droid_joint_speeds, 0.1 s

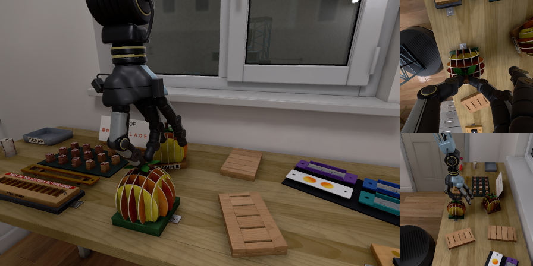R joints 22 34 -4 128 -2 19 12, 508 -225 148, -2 -4 -100, 82 -57 1, 7, tips 0 -17 176, 30 100 174, 0 13 178, -30 100 173. Torso joints 597. Camera 87 -297 344, 93 -10 -34, -11 -99 0

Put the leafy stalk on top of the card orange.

[0.00, 0.03, 0.00, 0.01, 0.00, -0.04, 0.00, 1.00, 0.000, 0.000, 0.000, 0.000, 0.000, 0.000, 0.000, 0.000, 0.000, 0.000, 0.000, 0.000, 0.000]
